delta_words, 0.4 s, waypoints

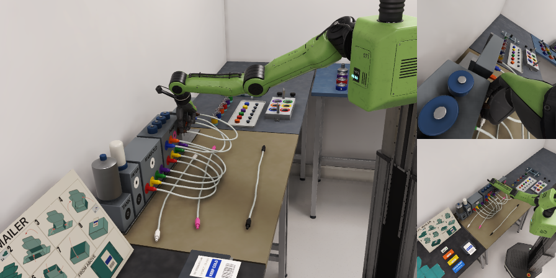R -145 737 1634, -15 96 -22, 36 26 90, 14, tips 14 34 123, 24 63 125, 6 63 124, -10 41 63. Base. Camera 1720, -3 43 90, 100 6 0

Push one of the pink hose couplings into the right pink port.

R right 3 up 7 away 5 tipaway 0 open 13t502492501i499505500m501506501r500500503
